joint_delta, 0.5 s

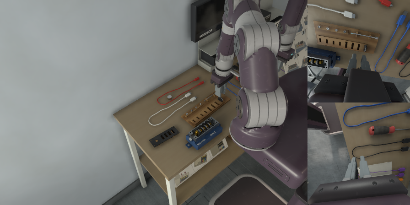R joints 28 20 49 107 0 5 61, 298 -319 123, -1 1 -100, 100 0 -1, 12. L joints -36 45 27 89 -1 18 40, 380 -45 96, 0 0 -100, 4 -100 0, 17. Torso joints 816. Base. Camera -156 618 940, 60 -34 -73, -59 -80 -11

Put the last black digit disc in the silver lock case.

R500500500500503500497500 L485550481440508525507500 B500500500
